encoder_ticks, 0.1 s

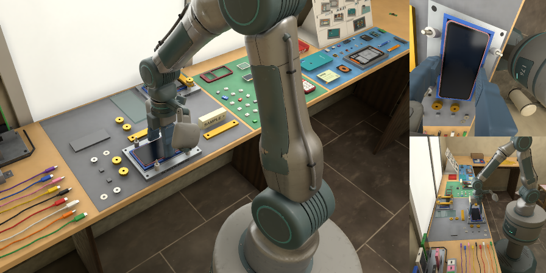R joints 19 18 124 1 46 -86, 402 -123 38, -13 6 -99, -90 40 15, 70. Torso joints 38. Base. Camera 22 474 760, 30 -67 -68, -88 -47 6
2264,2253,3457,2065,2576,1067,70,38,0,0,2048

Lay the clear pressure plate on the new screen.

2265,2253,3456,2065,2577,1067,70,38,0,0,2048
